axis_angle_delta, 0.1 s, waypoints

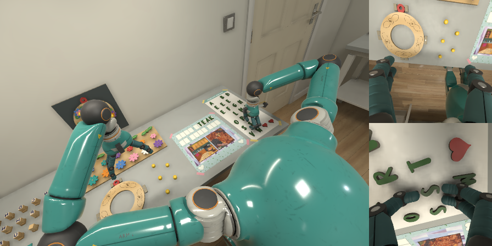R 369 -282 1, -1 0 -100, -95 32 1, 36, tips 0 -27 129, 12 26 131, -12 26 131. L 385 339 235, 0 -1 -100, 0 -100 1, 126, tips 0 75 145, 12 -74 147, -12 -74 147. Base. Camera -43 298 717, 66 -30 -69, -55 -82 -17

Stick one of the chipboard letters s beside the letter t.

right position: 0.0 0.0 0.1; gripper: 2.5; thumb: 0.0 0.6 0.0; index: 0.0 -0.5 0.0; middle: 0.0 -0.5 0.0
left position: 0.0 0.0 -0.1; rotation: 0.93 -0.30 0.22 0.5
base: 0.0 0.0 0.0
